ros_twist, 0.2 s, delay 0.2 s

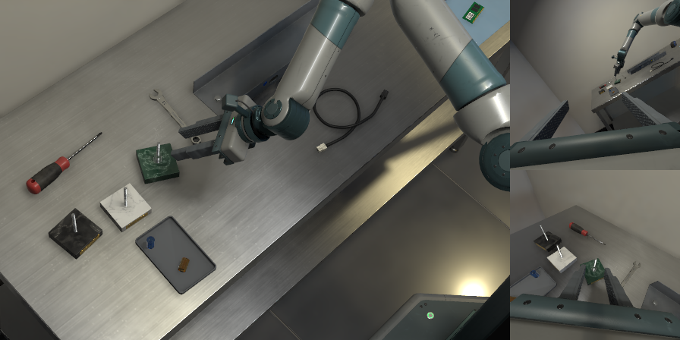R 385 -747 112, 38 -61 -70, -85 -52 0, 45. L 604 48 296, 0 -100 -8, -92 3 -39, 128. Camera 1059 -104 1551, -44 -30 -85, -71 70 12

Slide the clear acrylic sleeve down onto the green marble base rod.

right_twist: {linear: {x: -0.009, y: 0.019, z: 0.034}, angular: {x: 0.00, y: 0.00, z: 0.00}}
right_gripper: {position: 0.045}
left_twist: {linear: {x: 0.000, y: 0.000, z: 0.000}, angular: {x: 0.00, y: 0.00, z: 0.00}}
left_gripper: {position: 0.128}
